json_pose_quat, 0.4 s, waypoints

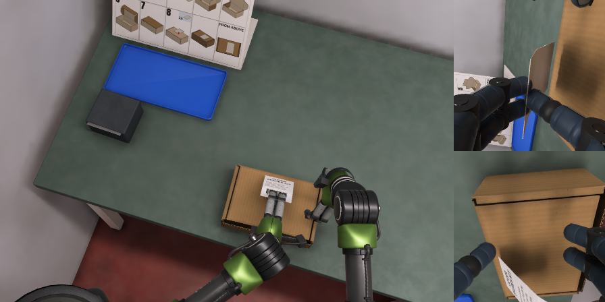R 496 -101 1004, 0 26 -97, -100 5 2, 59, tips 0 -39 145, 12 38 146, -12 38 147. L 469 -4 1030, 89 -5 -45, -45 3 -89, 0, tips 0 5 144, 12 -6 146, -12 -6 146. Base. Camera 127 52 2218, 35 7 -94, 19 -98 0
{"right": {"position": [0.496, -0.101, 1.004], "rotation": [0.089, -0.684, 0.718, 0.095], "gripper": 0.059, "thumb": [0.000, -0.039, 0.145], "index": [0.012, 0.038, 0.146], "middle": [-0.012, 0.038, 0.147]}, "left": {"position": [0.469, -0.004, 1.030], "rotation": [0.359, -0.585, 0.620, -0.380], "gripper": 0.000, "thumb": [0.000, 0.005, 0.144], "index": [0.012, -0.006, 0.146], "middle": [-0.012, -0.006, 0.146]}, "base": [0.000, 0.000, 0.000]}

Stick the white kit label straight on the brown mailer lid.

{"right": {"position": [0.511, -0.095, 1.008], "rotation": [0.081, -0.678, 0.725, 0.090], "gripper": 0.039, "thumb": [0.000, -0.027, 0.145], "index": [0.012, 0.026, 0.146], "middle": [-0.012, 0.026, 0.147]}, "left": {"position": [0.469, -0.003, 1.016], "rotation": [0.354, -0.585, 0.624, -0.379], "thumb": [0.000, -0.018, 0.130], "index": [0.012, 0.015, 0.135], "middle": [-0.012, 0.015, 0.135]}}
